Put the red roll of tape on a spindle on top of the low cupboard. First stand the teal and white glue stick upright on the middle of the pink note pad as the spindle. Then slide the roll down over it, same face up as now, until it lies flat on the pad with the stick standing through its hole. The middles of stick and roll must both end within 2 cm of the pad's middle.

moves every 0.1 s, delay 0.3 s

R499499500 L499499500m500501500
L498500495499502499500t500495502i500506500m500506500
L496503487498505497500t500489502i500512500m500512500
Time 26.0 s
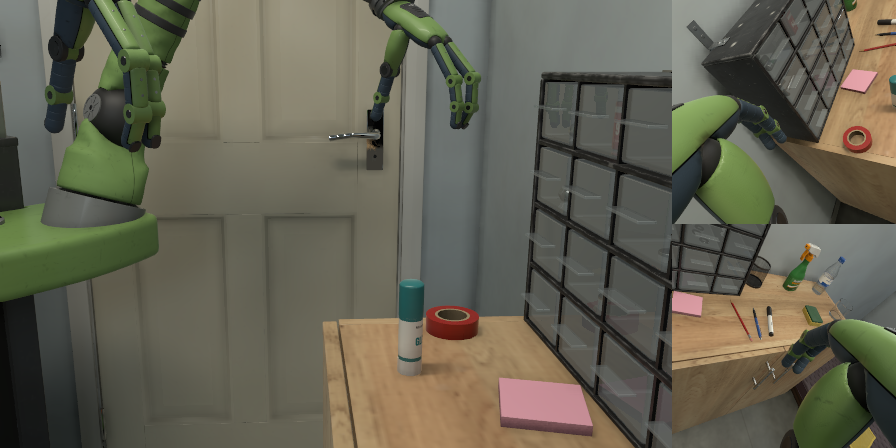C513 R453510386500600500575500433118t515472641i523610644m506610644e346432436 L529515480500600500425500567118t515527641i523390644m506390644e447433564

L493508475497509495500t500489502i500512500m500512500
L490512462495513493500t500491503i500512500m500512500
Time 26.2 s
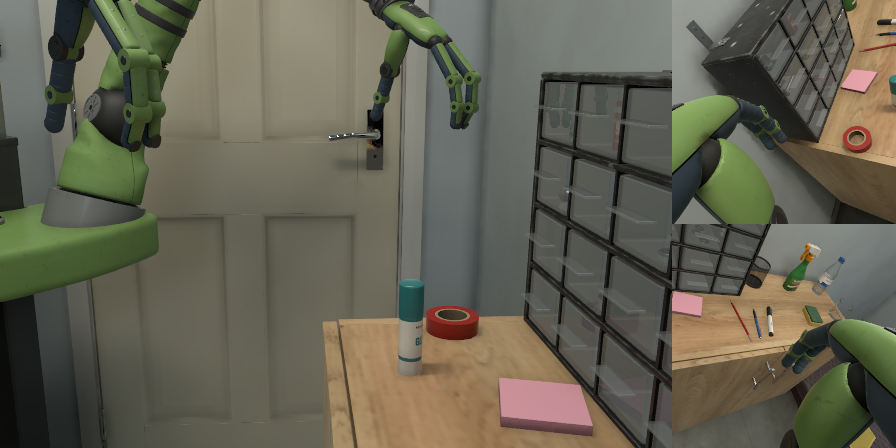C513 R453510386500600500575500433118t515472641i523610644m506610644e346432436 L529515480500600500426500567118t515528641i523390644m506390644e447433564

L487515452494516491500t500491501i500512500m500512500
L486516447493518490500t500491500i500512500m500512500
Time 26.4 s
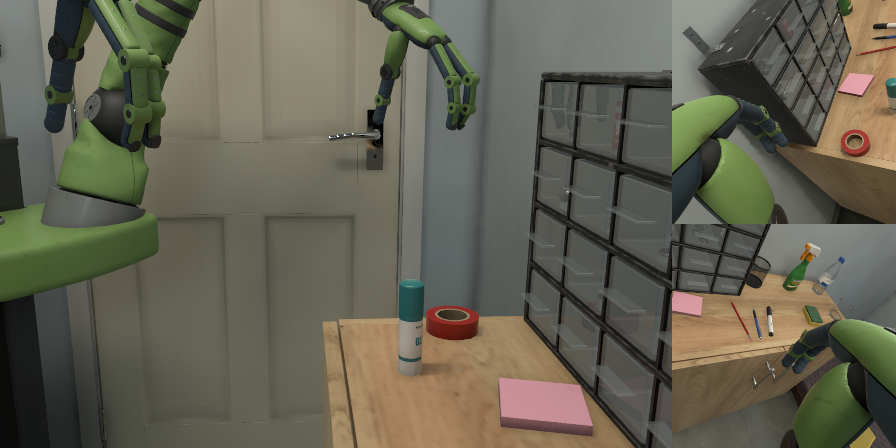C513 R453510386500600500575500433118t515472641i523610644m506610644e346432436 L529516478501600499427501568112t515523643i523396644m506396644e447434564

L486517446493519490500t500495498i500512500m500512500
L486518445492520490500t500498498i500512500m500512500
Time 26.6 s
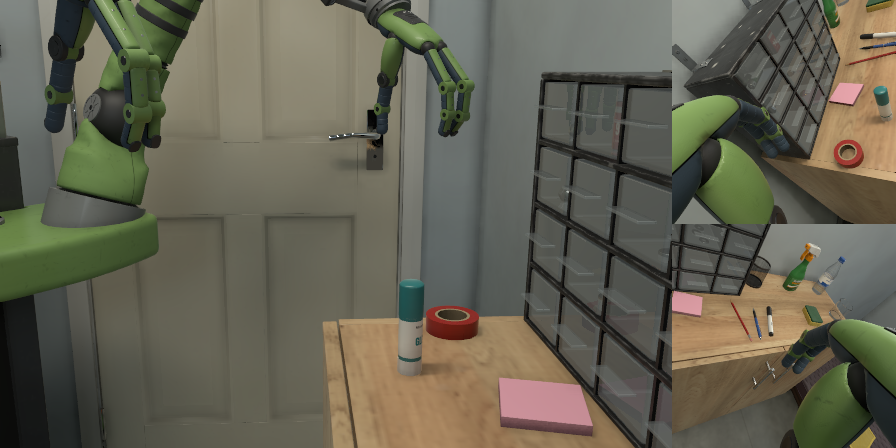C513 R453510386500600500575500433118t515472641i523610644m506610644e346432436 L527519470506600496434507575096t515516644i523405644m506405644e448434562

L487518446492519490500i500505500m500505500
L487518445492519489500t500492499i500505500m500505500
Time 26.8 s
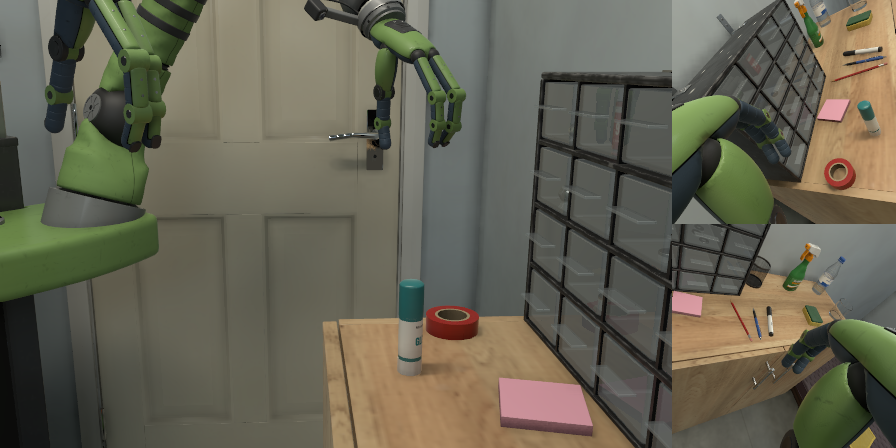C513 R453510386500600500575500433118t515472641i523610644m506610644e346432436 L525521460511599491443514581080t515509645i523413644m506413644e451436559

L487518446492519489500t500490502i500503500m500503500
L487518445492520490500t500488502
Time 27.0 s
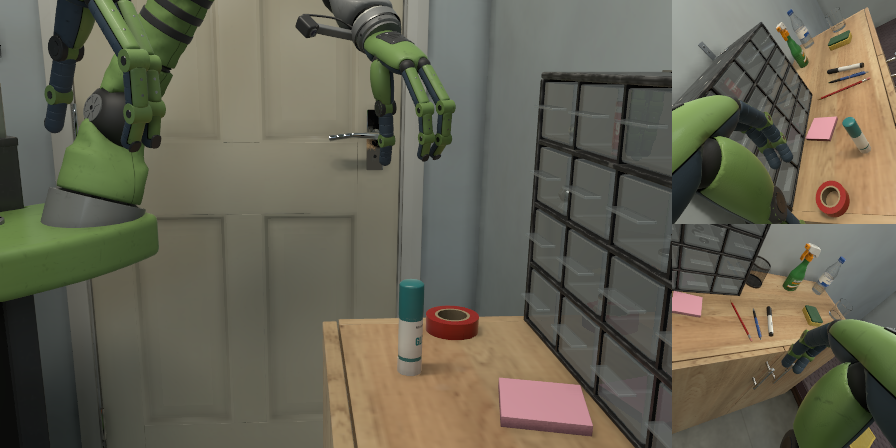C513 R453510386500600500575500433118t515472641i523610644m506610644e346432436 L523525450515598485455521587075t515511644i523420644m506420644e455438556

L488518446492520490500t500498501i500502500
L488518446492519490500t500494501i500506499m500503499
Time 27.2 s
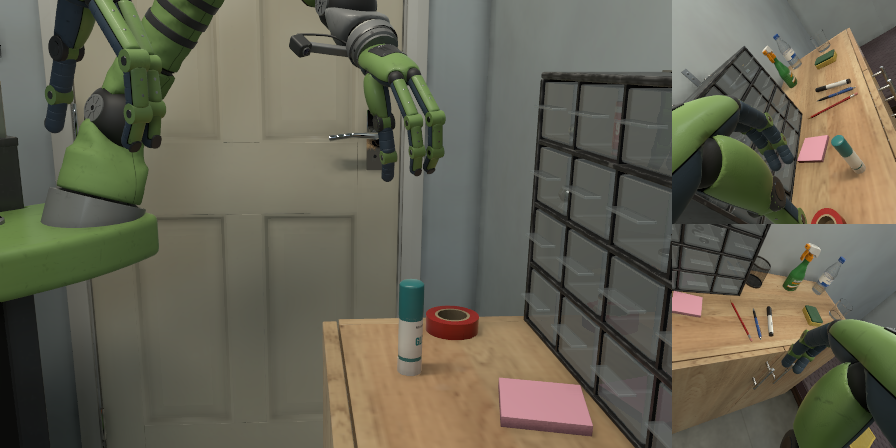C513 R453510386500600500575500433118t515472641i523610644m506610644e346432436 L522527443519596480463526589071t515507643i523421644m506421644e459441553

L489518450493517490500i500500499m501500500
L491519456494515491500i500502500m500501500
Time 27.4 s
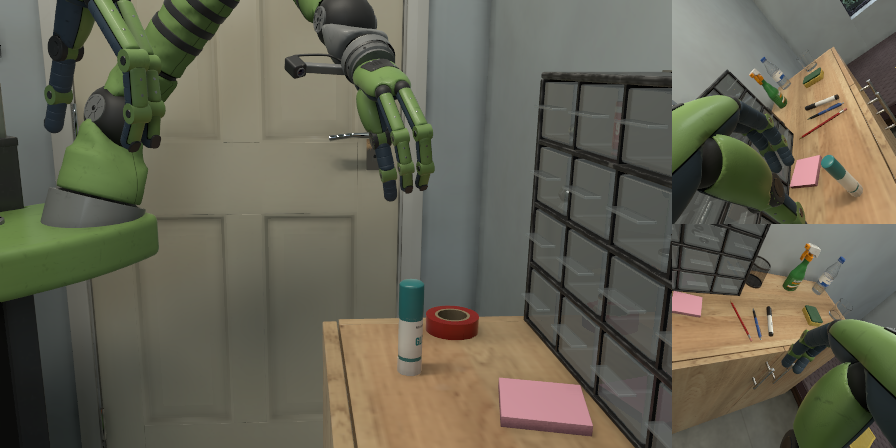C513 R453510386500600500575500433118t515472641i523610644m506610644e346432436 L520531430522593472479533592060t515499645i523424644m506424644e465447550

R498499501 L495520469495511494500t500490502i499504500m500502500
L499521483t500499500i500498501m500499500
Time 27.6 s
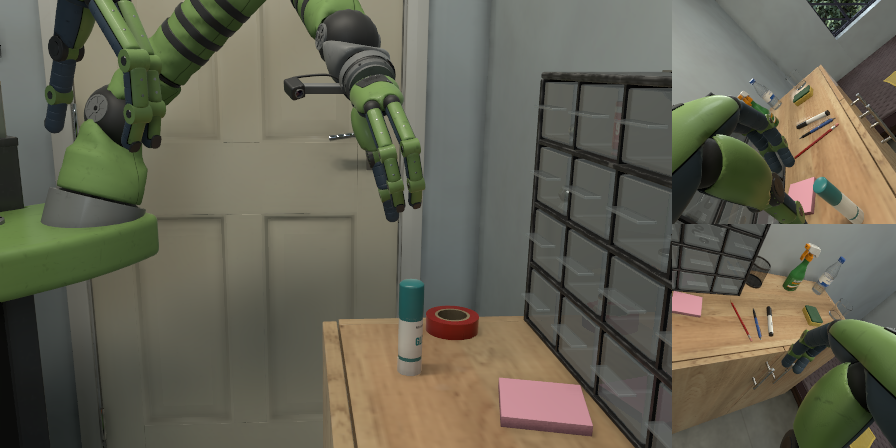C513 R453510386500600500575500433118t515472641i523610644m506610644e346432436 L518534420525590465492538592057t515498645i523427643m506425643e473454547

L502516494
L501508498
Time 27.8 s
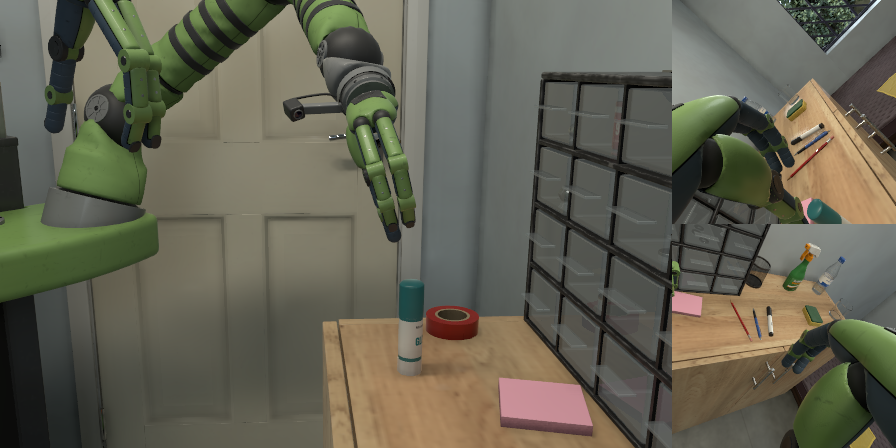C513 R453510386500600500575500433118t515472641i523610644m506610644e346432436 L517538412526588460502541591055t515495646i523426643m506425644e478461543

L500502500
hold
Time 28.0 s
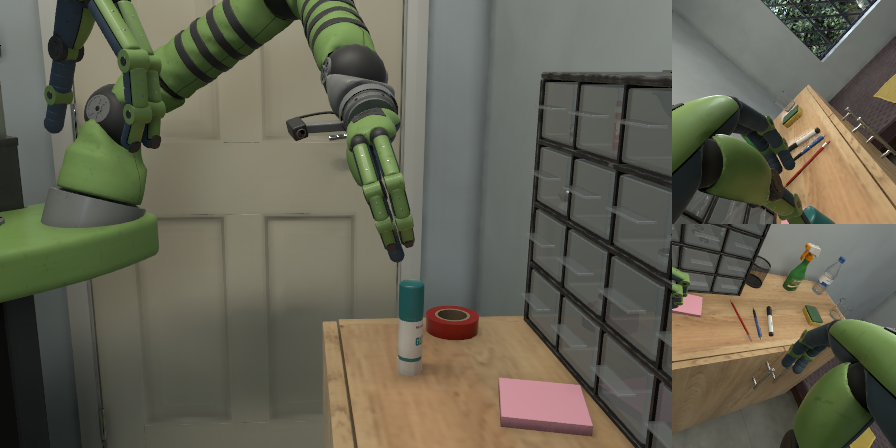C513 R453510386500600500575500433118t515472641i523610644m506610644e346432436 L517542409526587458506542590050t515492647i523427644m506425643e482467542

hold
hold
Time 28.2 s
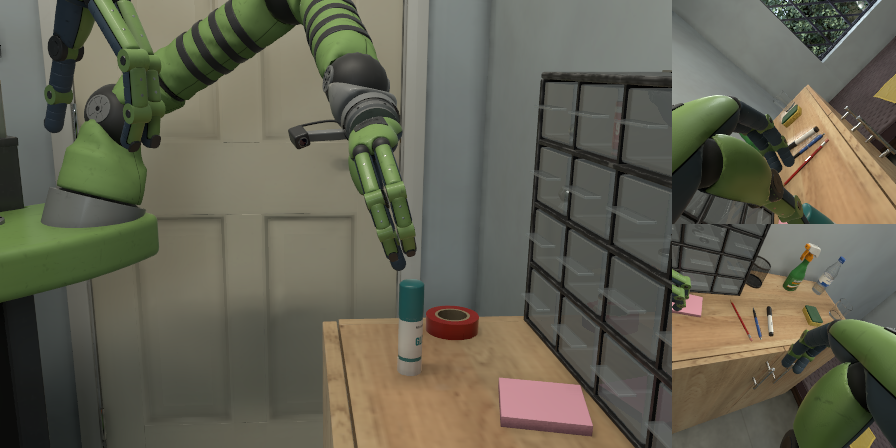C513 R453510386500600500575500433118t515472641i523610644m506610644e346432436 L517543409526587457506543590055t515494646i523424644m506424644e483469541

hold
hold
L498498501
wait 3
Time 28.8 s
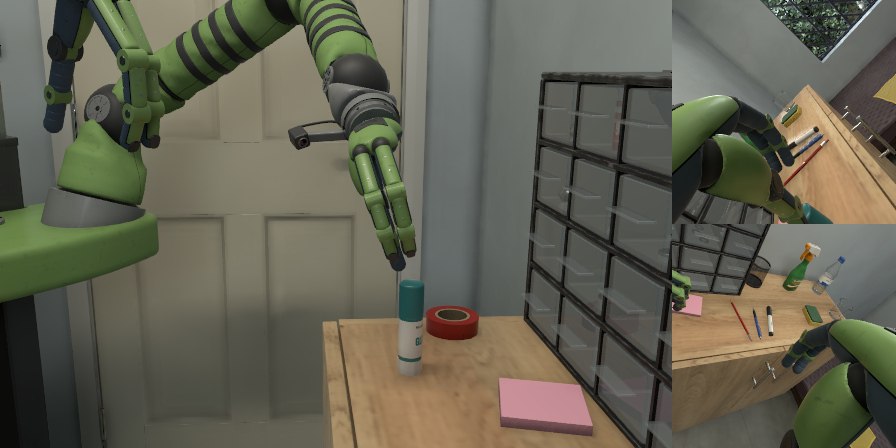C513 R453510386500600500575500433118t515472641i523610644m506610644e346432436 L517543409526587457506543590055t515494646i523424644m506424644e483469541

L501505501t500497500i500504500m500503500
L503513501500501500500t500498500i500502499m500501500
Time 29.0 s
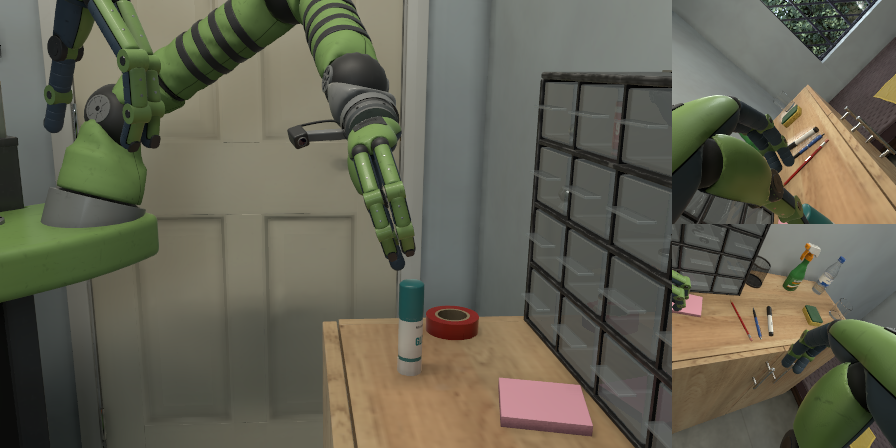C513 R453510386500600500575500433118t515472641i523610644m506610644e346432436 L517543409526587457506543590055t515494646i523424644m506424644e483469541

L506522501t500492502i500506499m500503500
L507527500t500498500i500502500m500503500
L507528500500500499500t500495501i500504500m500502500
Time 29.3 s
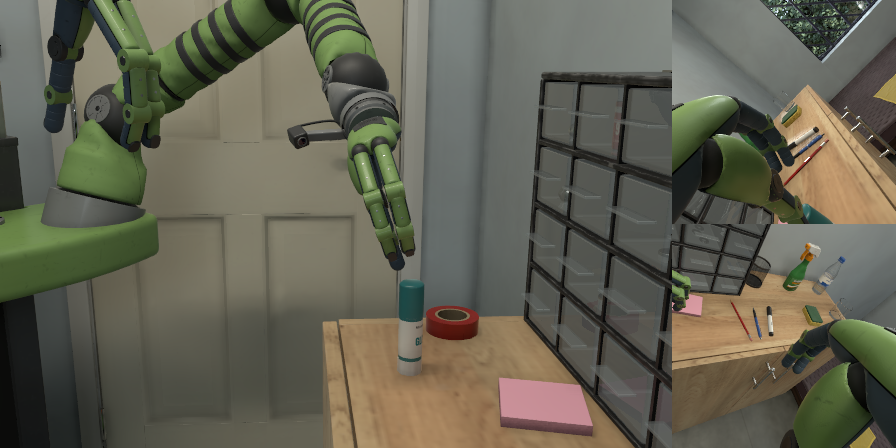C513 R453510386500600500575500433118t515472641i523610644m506610644e346432436 L517543409526587457506543590054t515494646i523425644m506424644e483469541

L506526501t500501499i500500501m500502500
L505521501
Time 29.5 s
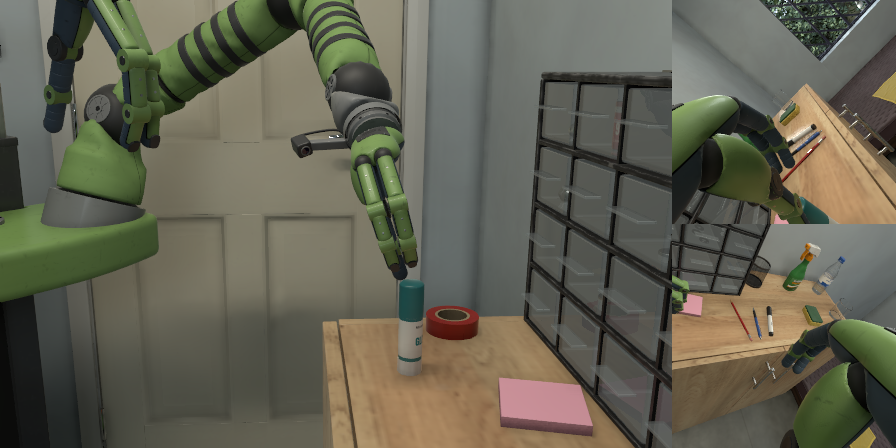C513 R453510386500600500575500433118t515472641i523610644m506610644e346432436 L518547409525587457506542590050t515491646i523427643m506426643e485472541

L504516501
L502509500i500499500
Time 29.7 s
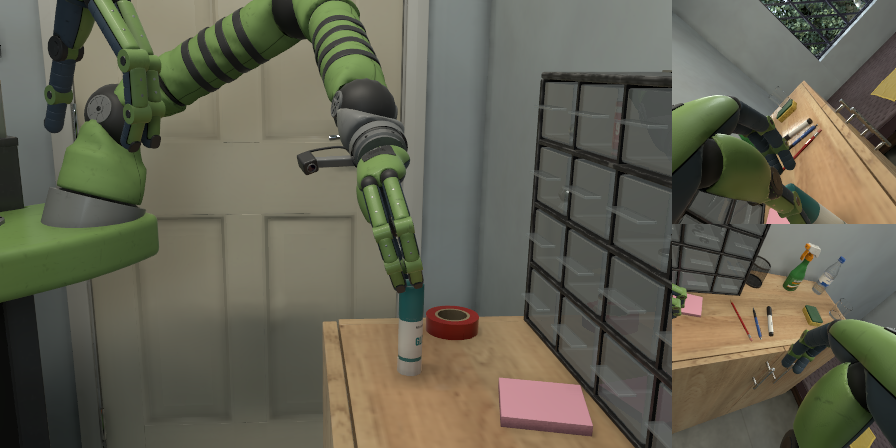C513 R453510386500600500575500433118t515472641i523610644m506610644e346432436 L520552409525587457506542590045t515489647i523429644m506428643e487476541

L500504500
hold
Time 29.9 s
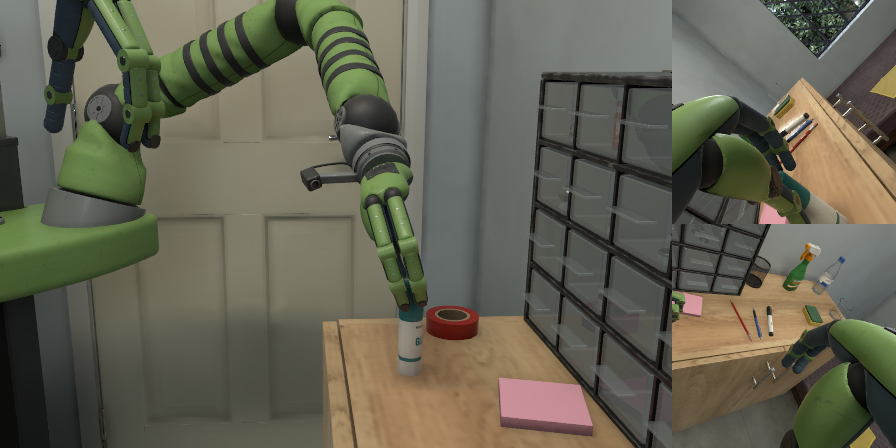C513 R453510386500600500575500433118t515472641i523610644m506610644e346432436 L521556409526587458507542590045t515489646i523429644m506429643e488478540

L499499501t500497500i500504499m500502500
Lt500491500i500510499m500508500
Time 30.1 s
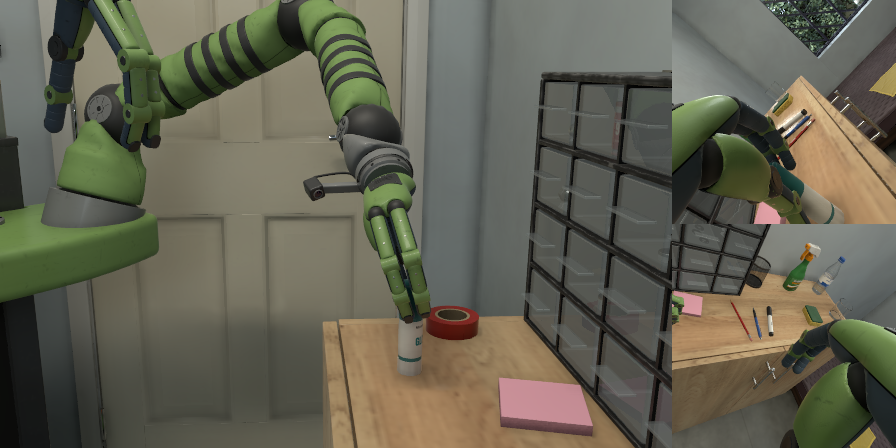C513 R453510386500600500575500433118t515472641i523610644m506610644e346432436 L521559409526587457507542590045t515489646i523429644m506429643e489480540

Lt500488500i500512500m500512500
Lt500489500i500511500m500512500
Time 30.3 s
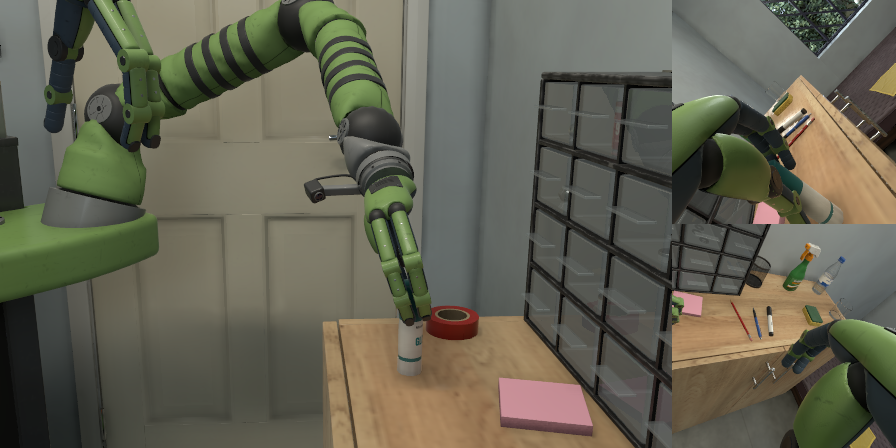C513 R453510386500600500575500433118t515472641i523610644m506610644e346432436 L522559409526587457507542590046t515489646i523428644m506429643e489480540

Lt500496501i500502500m500501500
Lt500492501i499504498m500499499
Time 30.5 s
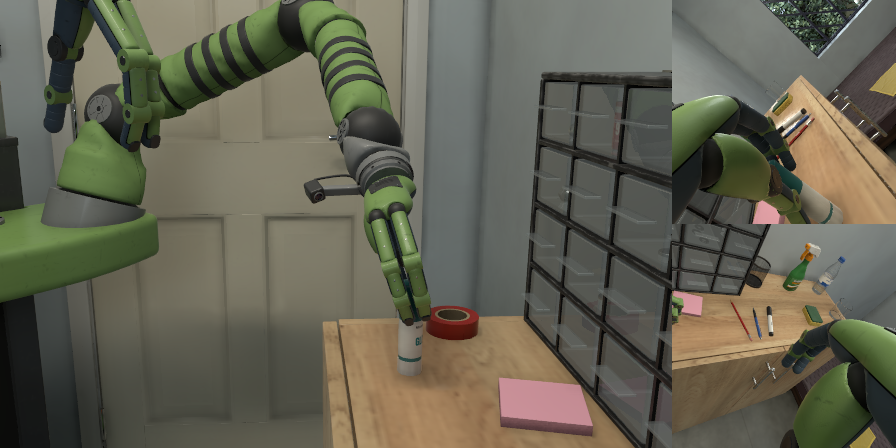C513 R453510386500600500575500433118t515472641i523610644m506610644e346432436 L522559409526587457507542590039t515486646i523432644m506431643e489480540

Lt500486500i498508496m500501498
Lm500503498
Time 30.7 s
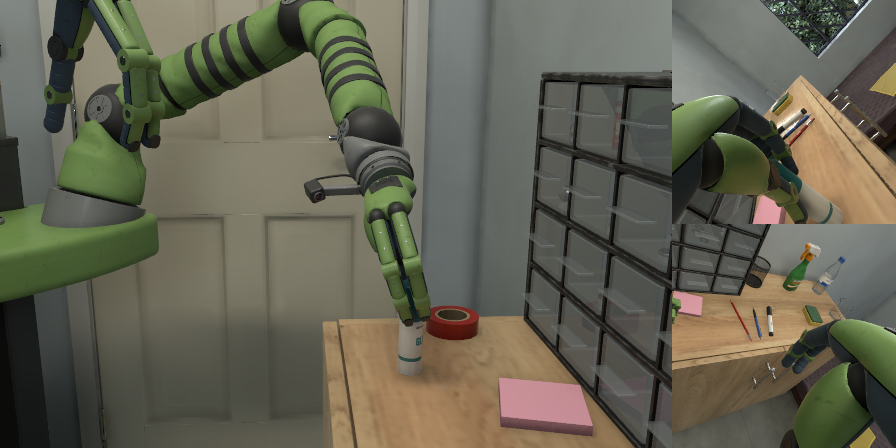C513 R453510386500600500575500433118t515472641i523610644m506610644e346432436 L522559409526587457507542590024t515478647i523439644m506439644e489480540

Lt501486499i499511496m500505498
Lt502486499i499512496m500506498
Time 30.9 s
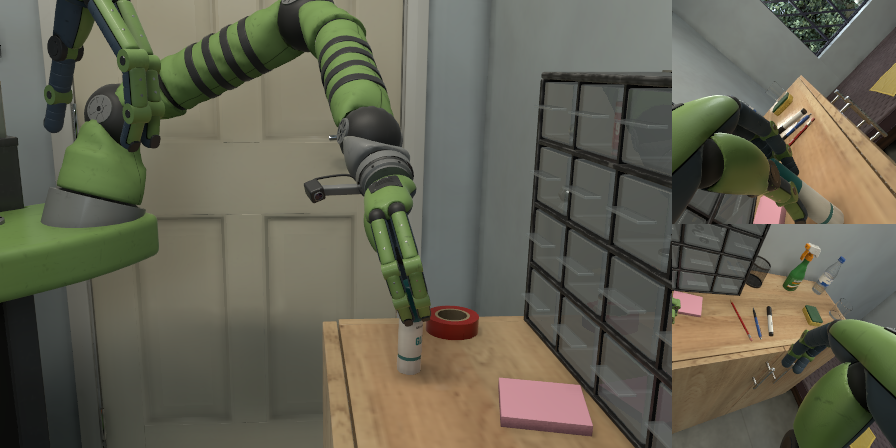C513 R453510386500600500575500433118t515472641i523610644m506610644e346432436 L522559409526587457507542590024t515478647i523439644m506439644e489480540

Lt502486500
Lt502490500i498510497m499505499
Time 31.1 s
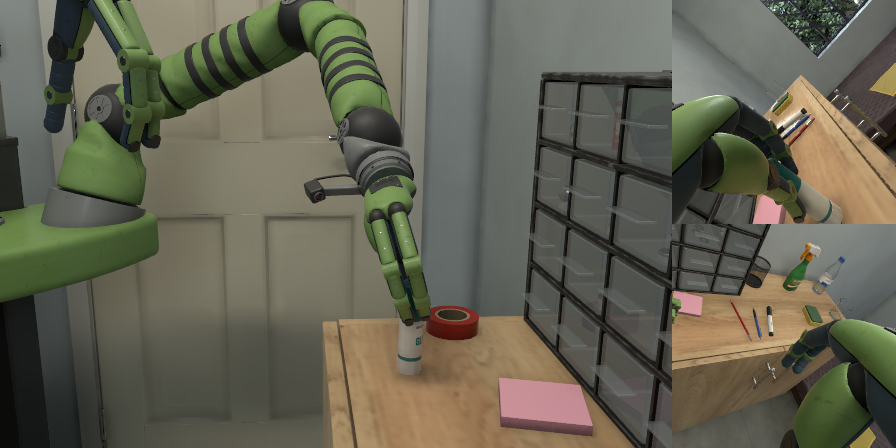C513 R453510386500600500575500433118t515472641i523610644m506610644e346432436 L522559410526587457507542590022t515476647i523438644m506438643e489480540

hold
hold
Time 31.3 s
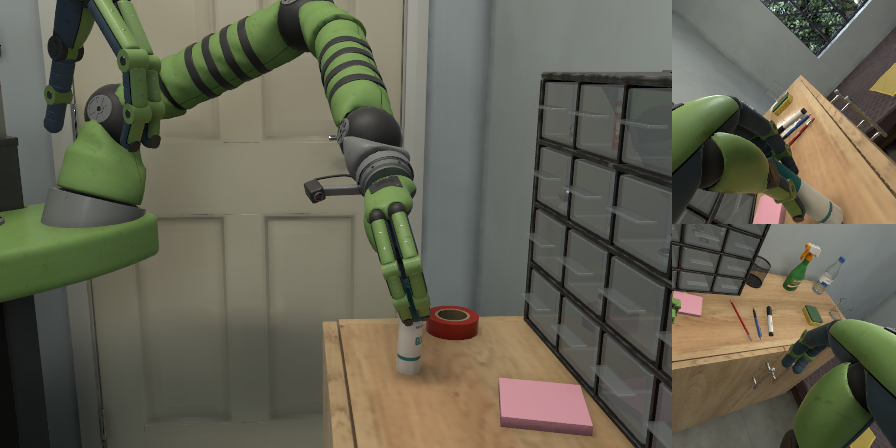C513 R453510386500600500575500433118t515472641i523610644m506610644e346432436 L522559409526587457507542590021t514475647i524438644m506439643e489480540

L500490500
L501481499
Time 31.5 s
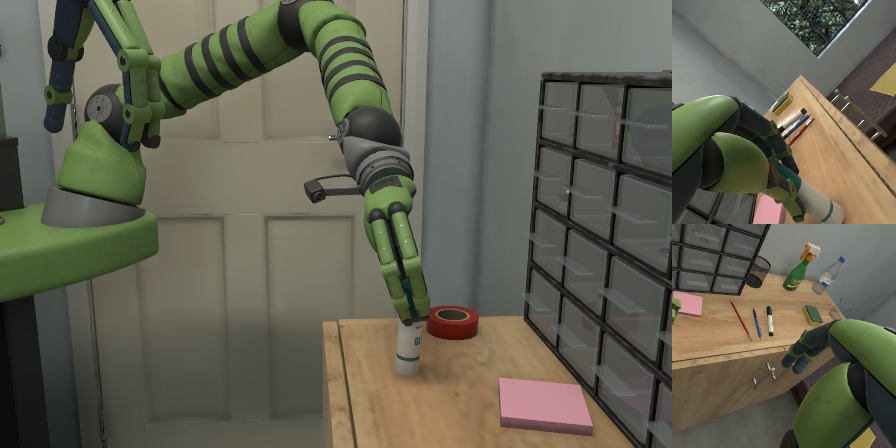C513 R453510386500600500575500433118t515472641i523610644m506610644e346432436 L522559409526587457507542590021t515475647i524438644m506439643e489480540

L508473494500499500500
L515472488500497500500
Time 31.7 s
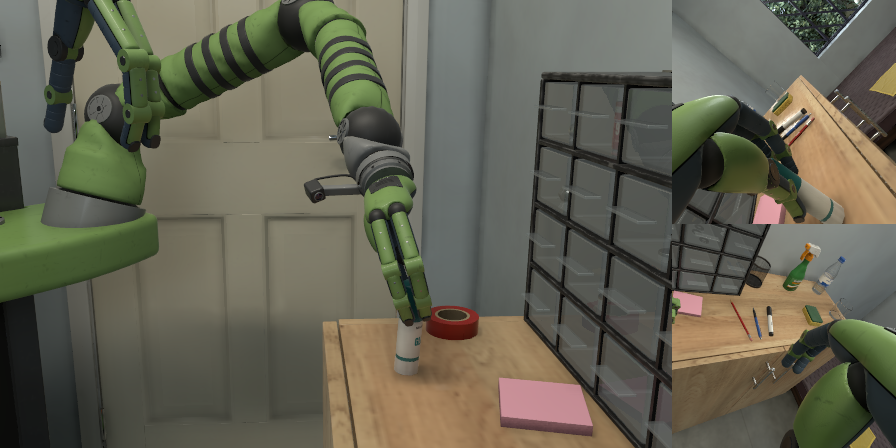C513 R453510386500600500575500433118t515472641i523610644m506610644e346432436 L522559409526587457507542590022t515476647i523438644m505439644e489480540

L528479478500495500500
L537487471500493500500
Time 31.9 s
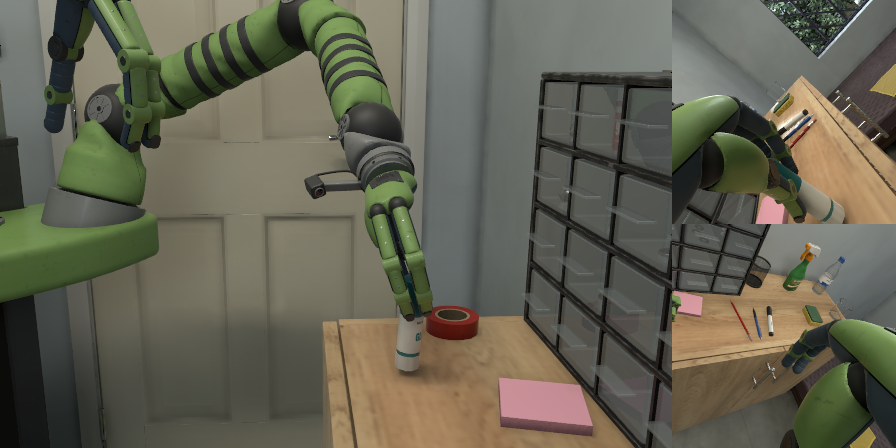C513 R453510386500600500575500433118t515472641i523610644m506610644e346432436 L522556409526587457507542590022t515476647i523438644m505439644e489479540

L545494466500491500500
L545496465500490500500t501487500i499512496
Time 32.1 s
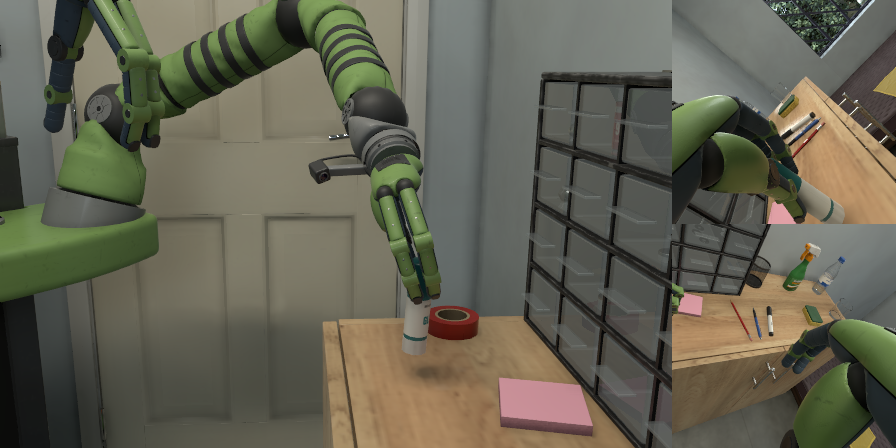C513 R453510386500600500575500433118t515472641i523610644m506610644e346432436 L524552408526587458505542590022t515476647i523438644m505439644e488479539

L540497468500491499500t501485500i498513496
L532499475500493499500t501483500i498514495m500505498
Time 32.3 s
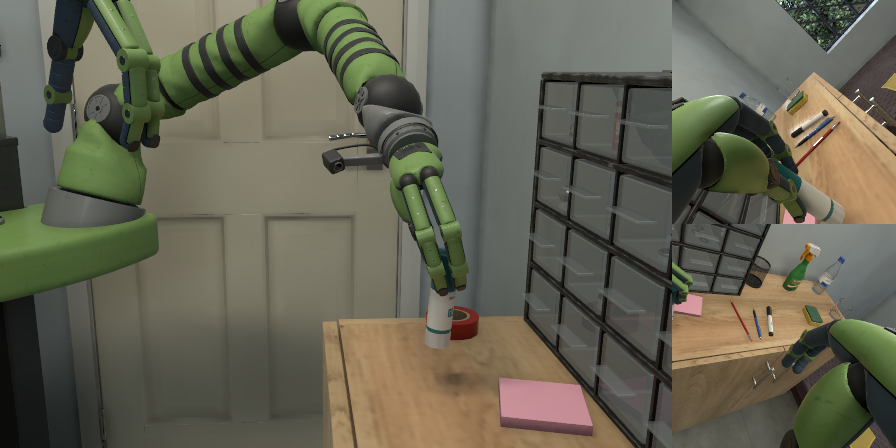C513 R453510386500600500575500433118t515472641i523610644m506610644e346432436 L531549403528587459502542591022t515476647i523438644m505439644e488481535

L520504484
L511509492
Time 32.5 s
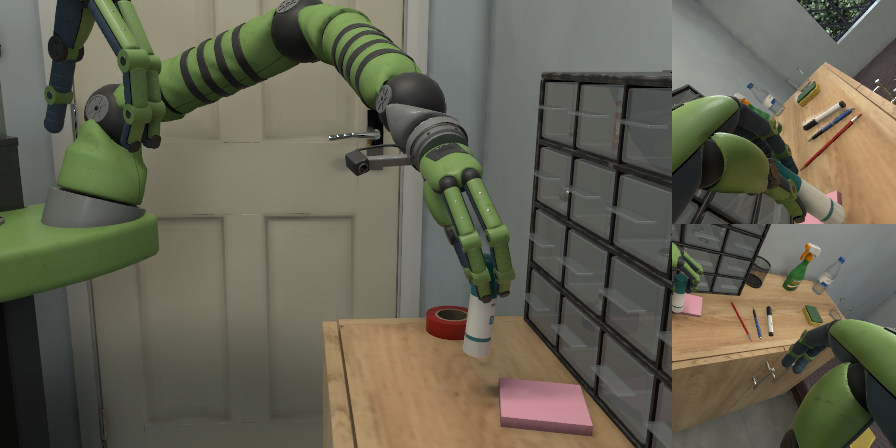C513 R453510386500600500575500433118t515472641i523610644m506610644e346432436 L537549398529587460498542591022t515476647i523438644m505439644e488486527

L504508498t501490500i499511497m501503499
L501504500499499499500
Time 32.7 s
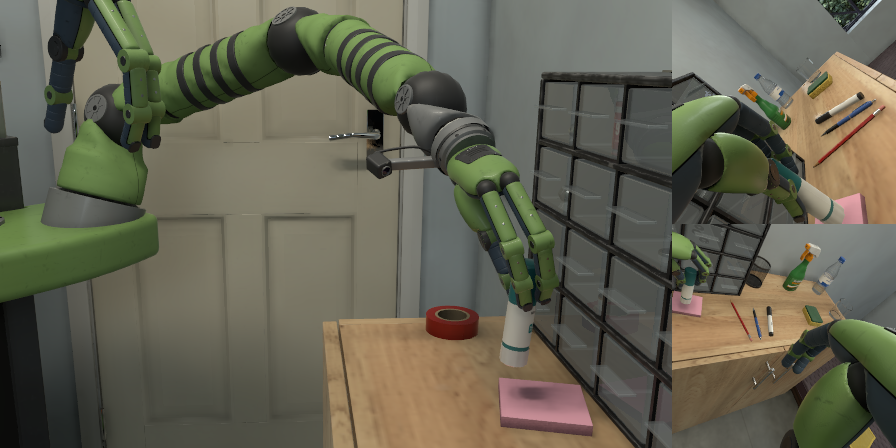C513 R453510386500600500575500433118t515472641i523610644m506610644e346432436 L545549392531587463492542591021t515475647i523438644m505439644e487491520

hold
hold
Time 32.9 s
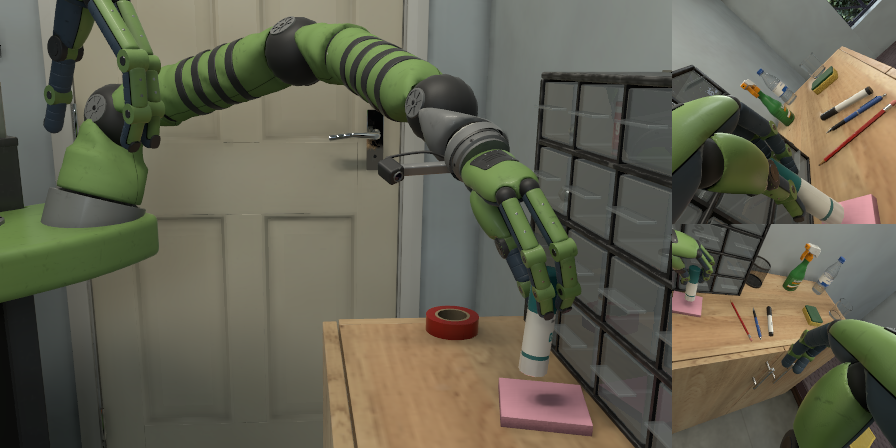C513 R453510386500600500575500433118t515472641i523610644m506610644e346432436 L548550390532587463491542591021t515475647i523438644m505439644e486494517

hold
L498504501501500497500
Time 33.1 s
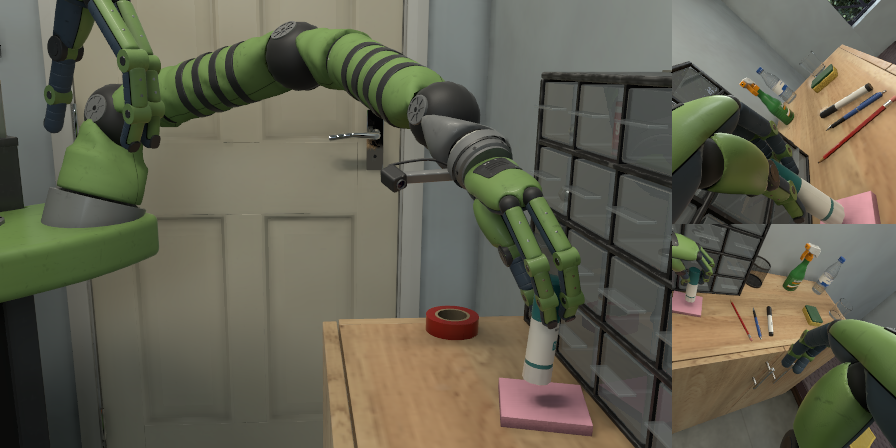C513 R453510386500600500575500433118t515472641i523610644m506610644e346432436 L549551390533587463491542590022t514476647i524439644m506439644e487495517

L498509503501500495500
L498513503501500495500
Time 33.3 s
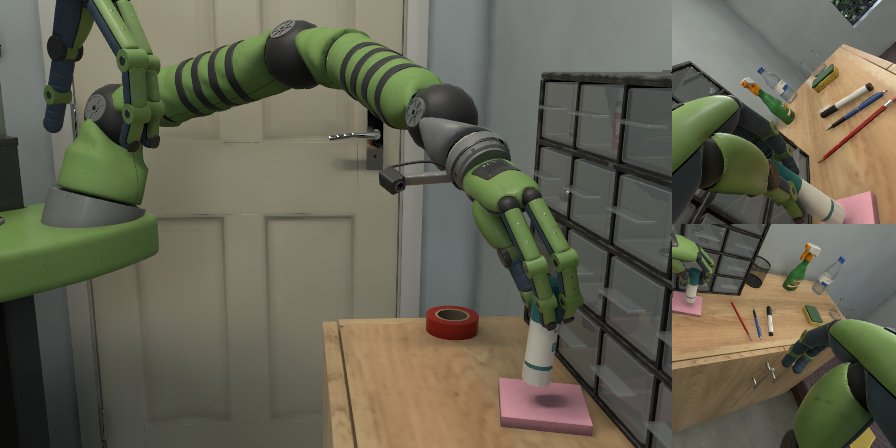C513 R453510386500600500575500433118t515472641i523610644m506610644e346432436 L549551390533587463491542590022t514476647i524439644m506439644e486495517

L498512503t502491500i498507497m500502499
L499509501t501497500i499503499m500501500
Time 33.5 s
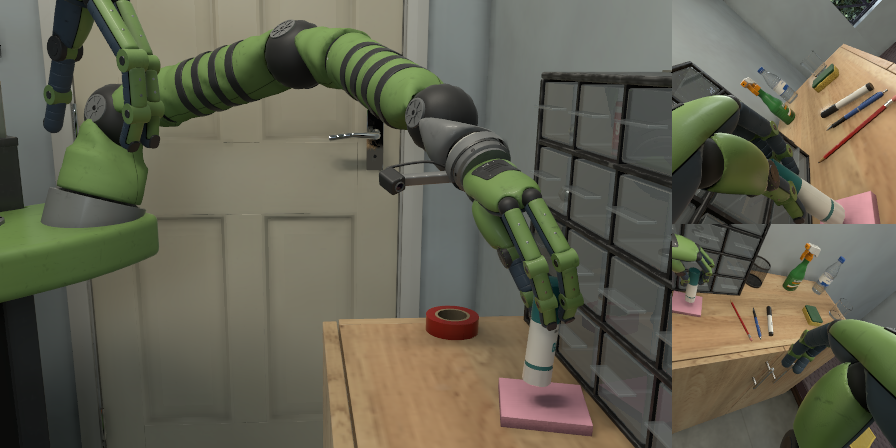C513 R453510386500600500575500433118t515472641i523610644m506610644e346432436 L549552390534587463491542590022t514476647i524439644m506439644e486494517

L499504501500500499500t500501500i500499500m500499500
L499500501t499501500m500498500
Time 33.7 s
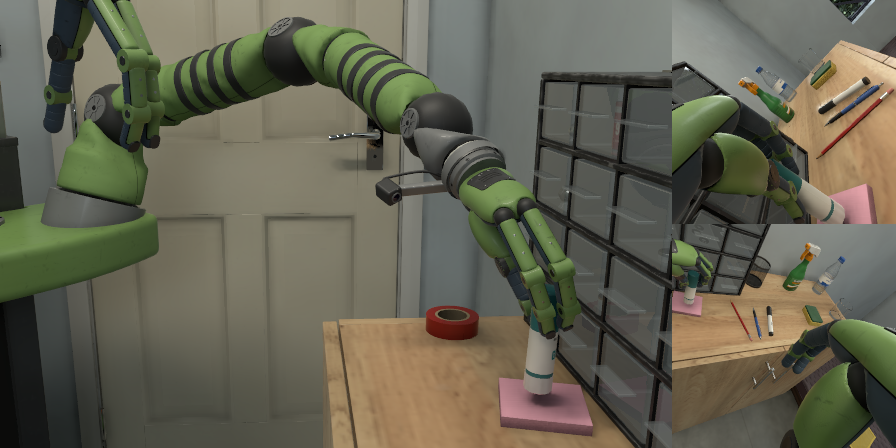C513 R453510386500600500575500433118t515472641i523610644m506610644e346432436 L549554390537586464493542591022t514476647i524439644m506439644e486493516

Lt500502500i500498500m500498500
Lt500502500i500498500m500497500
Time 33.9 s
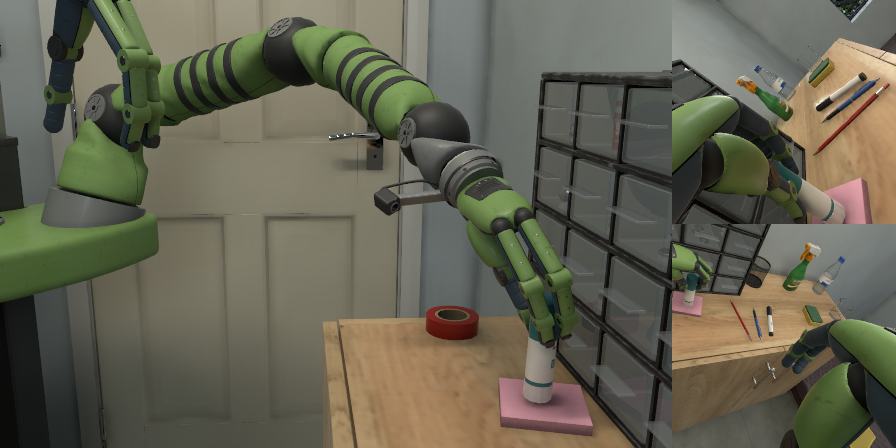C513 R453510386500600500575500433118t515472641i523610644m506610644e346432436 L549556391537585464493542591022t515476647i523438644m506439644e486494516

Lt500506500i500494500m500495500
Lt500512499i500491499m500491499
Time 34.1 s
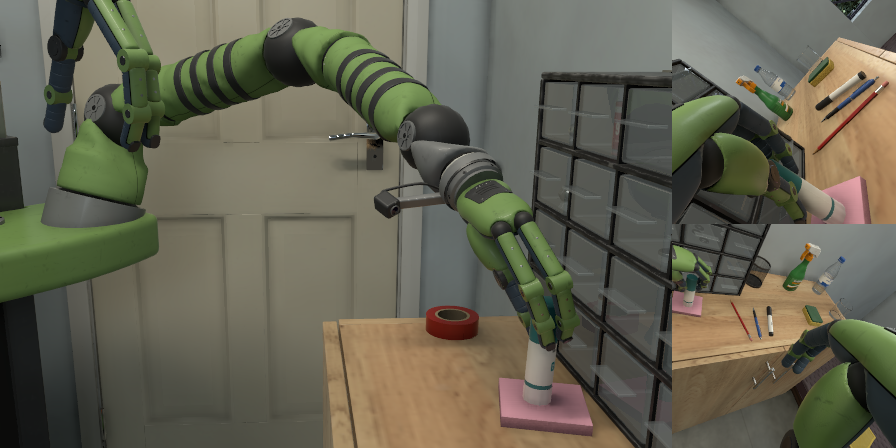C513 R453510386500600500575500433118t515472641i523610644m506610644e346432436 L549556391538585464493542591024t515477647i524437644m506438644e486494516

hold
Li500496500m500495500
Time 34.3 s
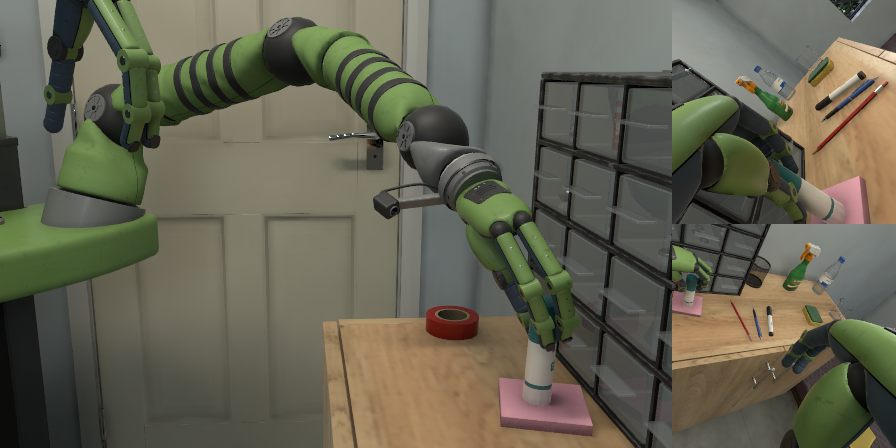C513 R453510386500600500575500433118t515472641i523610644m506610644e346432436 L549557391538585464493542591027t515479647i524436644m506437644e486493516

hold
hold
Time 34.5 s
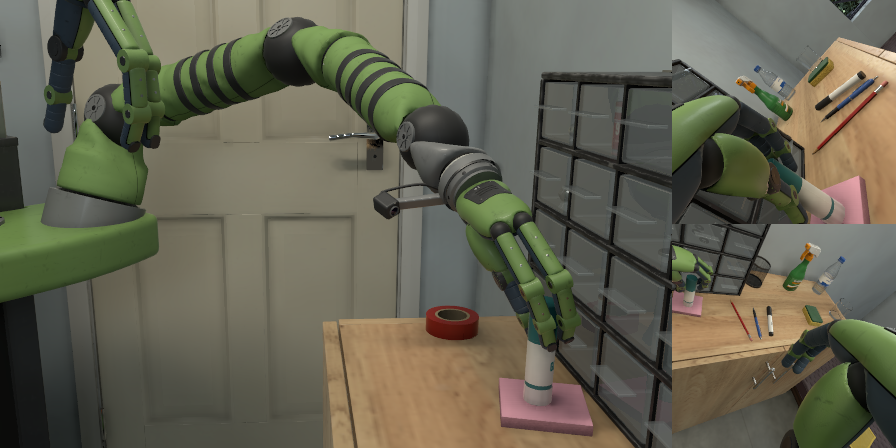C513 R453510386500600500575500433118t515472641i523610644m506610644e346432436 L549557391538585464493542591036t514484647i524431644m506432644e486493516

hold
hold
